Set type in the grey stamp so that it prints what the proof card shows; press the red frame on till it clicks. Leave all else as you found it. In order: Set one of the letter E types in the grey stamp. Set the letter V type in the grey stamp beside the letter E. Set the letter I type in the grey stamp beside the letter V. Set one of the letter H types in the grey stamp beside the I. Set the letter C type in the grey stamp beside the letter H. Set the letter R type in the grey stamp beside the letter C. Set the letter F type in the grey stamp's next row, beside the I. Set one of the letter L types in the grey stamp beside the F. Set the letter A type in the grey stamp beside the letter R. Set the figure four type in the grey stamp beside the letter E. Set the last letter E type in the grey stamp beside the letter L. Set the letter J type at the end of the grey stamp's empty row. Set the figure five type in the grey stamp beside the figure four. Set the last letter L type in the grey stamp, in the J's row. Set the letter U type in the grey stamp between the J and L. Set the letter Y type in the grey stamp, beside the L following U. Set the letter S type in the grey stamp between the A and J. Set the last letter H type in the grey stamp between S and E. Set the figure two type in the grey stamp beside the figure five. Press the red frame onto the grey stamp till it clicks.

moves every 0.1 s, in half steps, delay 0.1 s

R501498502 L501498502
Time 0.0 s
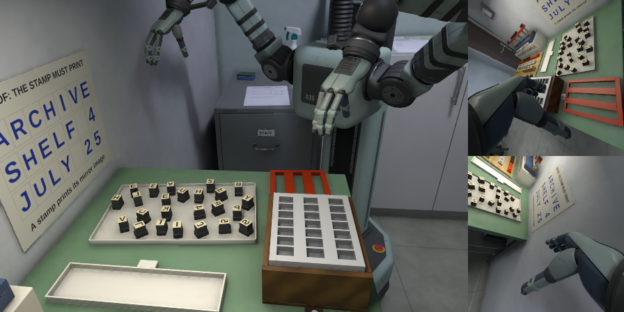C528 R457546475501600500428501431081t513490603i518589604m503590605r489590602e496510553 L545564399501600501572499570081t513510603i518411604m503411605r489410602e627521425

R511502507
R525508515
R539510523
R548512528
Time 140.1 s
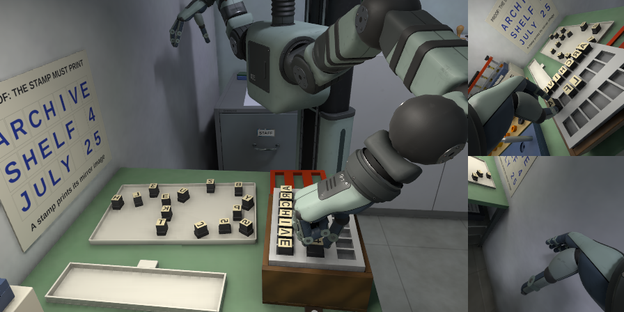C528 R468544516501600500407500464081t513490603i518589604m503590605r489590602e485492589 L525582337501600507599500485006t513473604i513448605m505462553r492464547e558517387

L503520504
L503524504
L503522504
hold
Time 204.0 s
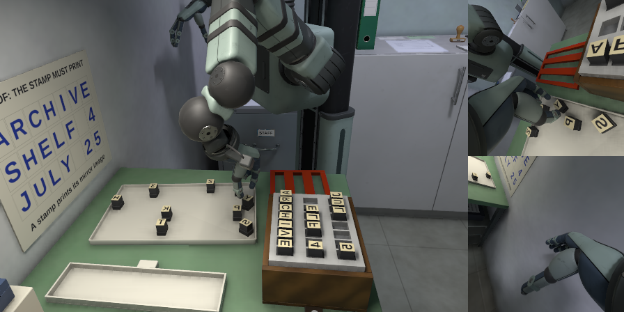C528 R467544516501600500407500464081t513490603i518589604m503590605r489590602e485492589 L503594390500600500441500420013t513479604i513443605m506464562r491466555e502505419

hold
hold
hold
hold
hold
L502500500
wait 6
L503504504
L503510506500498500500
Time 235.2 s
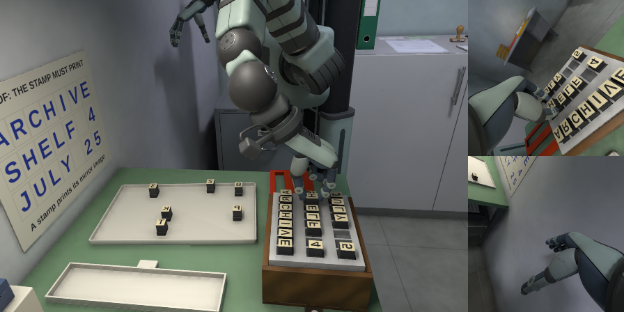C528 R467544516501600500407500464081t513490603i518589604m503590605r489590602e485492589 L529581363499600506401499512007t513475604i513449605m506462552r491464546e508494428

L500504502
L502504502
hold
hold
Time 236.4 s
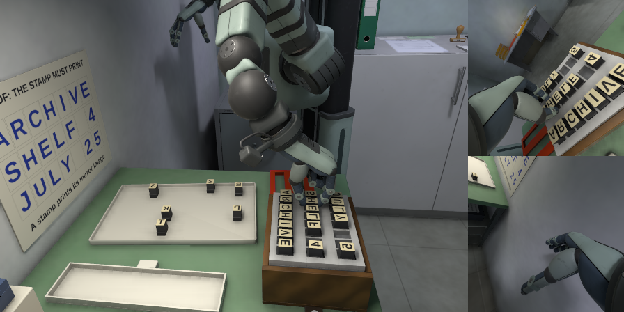C528 R467544516501600500407500464081t513490603i518589604m503590605r489590602e485492589 L529584364500600506401499512006t513474604i513449605m506462553r491464547e508495426

hold
Lt503475489i505526487r500500499
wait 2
L502508500t501486496i502514495
L502502502500500500500t500499500i499500500r500500501
L502502502t500501500i500499500
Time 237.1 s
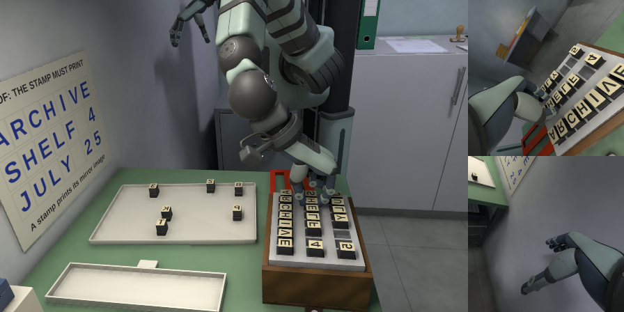C528 R467544516501600500407500464081t513490603i518589604m503590605r489590602e485492589 L529584364500600506401499512006t513474604i513449605m506462553r491464546e508496426

L500500502i500499500
hold
L502498502t500501500i500499500
L502488502t500504500i500495500
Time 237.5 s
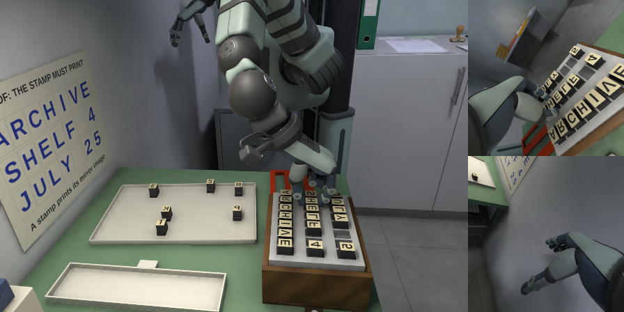C528 R467544516501600500407500464081t513490603i518589604m503590605r489590602e485492589 L529583364500600505401499512009t513476604i513447605m506462553r491464547e508495427

L500478502t500509500i500490500m500500502r500501504
L495468507498506500500t500507500i500492500m500502506r500502505
L487466517498516500500t500504500i500496500m500502506r500502506
L470476534498530500500m499501506
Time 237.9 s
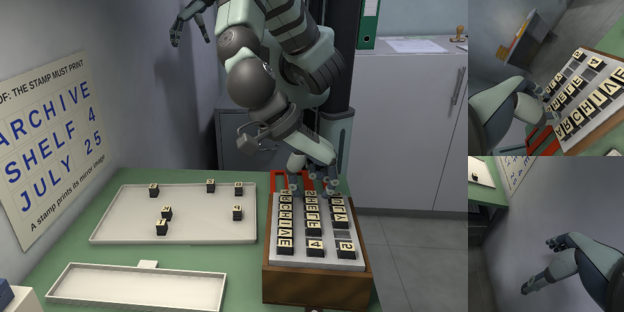C528 R467543515501600500407500464081t513490603i518589604m503590605r489590602e485492589 L528579364500600505401499515020t513484604i513438605m506463557r491466552e508494430

L452490549498544500500r500500503
L438498562498558500500t500499500
L431500569498566500500m500500501
L428500572498568500500e519486592
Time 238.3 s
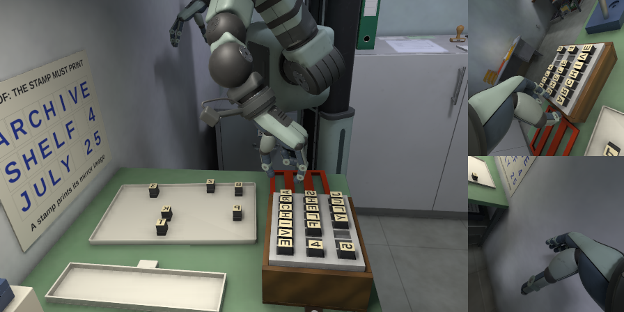C528 R467544516501600500407501464081t513490603i518589604m503590605r489590602e485492589 L517577375501600503413499549020t512484604i513438605m505464561r491466555e507490445

L428500572498568500500e541478570
L428508572498570502500e553474545
L430520572498570502500e550476519
L429538570498568502500e536482487
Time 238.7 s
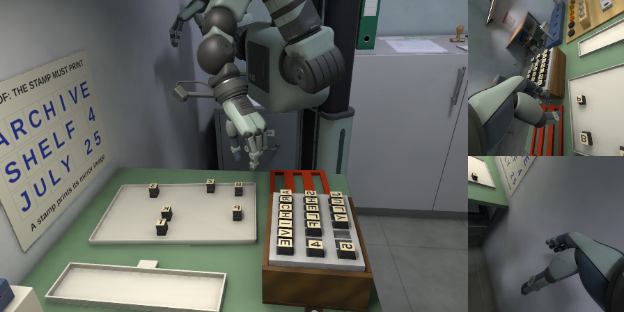C528 R467543516501600500407500464081t513490603i518589604m503590605r489590602e485492589 L501578390502600501449500586020t513483604i513438605m505464562r491466555e515486461

L429552568500566502500e515490461
L437560558500558502500e491500449
L452558547500546502500e475510452
L471544532500528502500e472512469
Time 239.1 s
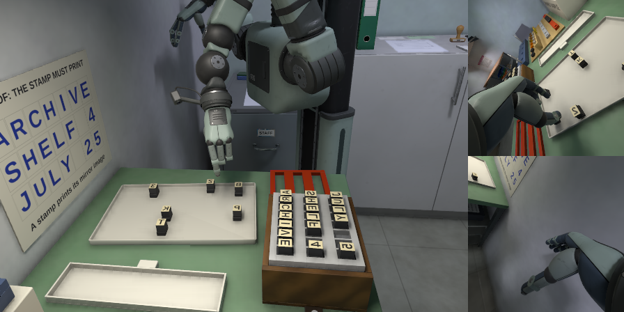C528 R467544516501600500407500464081t513490603i518589604m503590605r489590602e485492589 L487589404501600500492500600020t513483604i513438605m505464562r491466555e518484456

L487526517500514502500
L497512507500506502500
hold
hold
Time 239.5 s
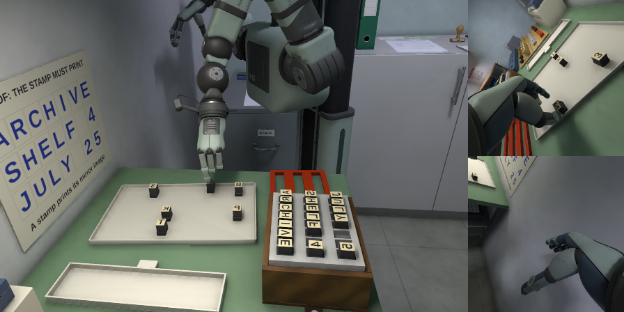C528 R467544516501600500407500464081t513490603i518589604m503590605r489590602e485492589 L483594407500600500503500600020t513483604i513438605m505464562r491466555e514486452

hold
hold
hold
L502500498
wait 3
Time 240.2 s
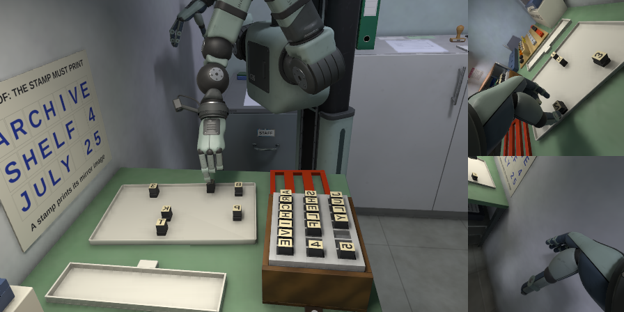C528 R467544516501600500407500464081t513490603i518589604m503590605r489590602e485492589 L484594407500600500502500600020t513483604i513438605m505464562r491466555e514486451

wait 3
L504510499500502500500t500498500i500503500
L504520497500504500500t500494500i500506500
L504524497t500491500i500509500
L502522500t500490500i500510500
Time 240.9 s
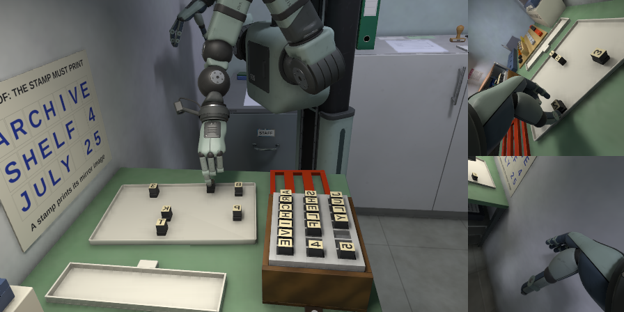C528 R467544516501600500407500464081t513490603i518589604m503590605r489590602e485492589 L484596407500600500504500600016t513481604i513440605m505464562r491466555e512487451

L502514500t500499500i500503499
L502504500500500500500t501495499i501506498m500499499r500500498
Lt501491497i501510497m500500497
Li501509497r500500498
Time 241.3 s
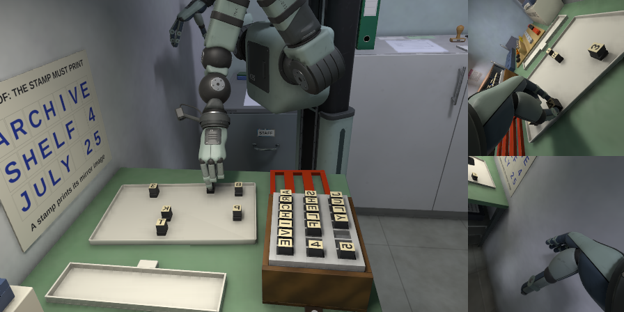C528 R467544516501600500407500464081t513490603i518589604m503590605r489590602e485492589 L484599406500600500504500600007t513475604i513447605m505463561r491466554e509489450

Lt501490497i502509497m500500497r500500498
L502498502m500500497r500500498
L502490502i501509498r500500498
L502480500m500500497r500500498
L502464498
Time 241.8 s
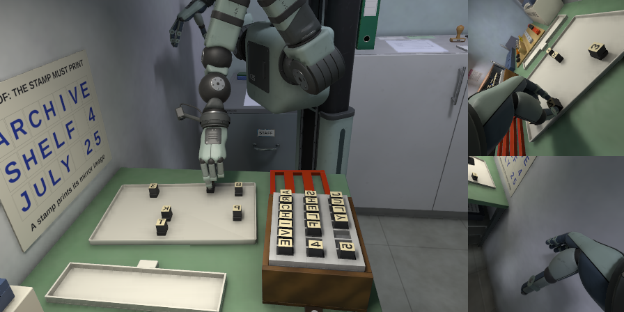C528 R467544516501600500407501464081t513490603i518589604m503590605r489590602e485492589 L484599407500600500504500600006t513474604i514448605m505464557r491466552e510488450

L503448493m500500498r500500498
L503434481
L502430465m500499498r500499498
L504436444
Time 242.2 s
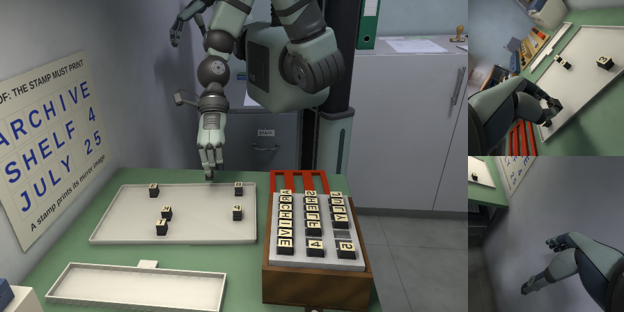C528 R467544516501600500407500464081t513490603i518589604m503590605r489590602e485492589 L484588405500600500504500600006t513474604i513448605m505463555r491466549e520483451

L507446428
L517460416500502500500i502510497r500499499
L527474412500506500500
L538486416498516500500e519498472
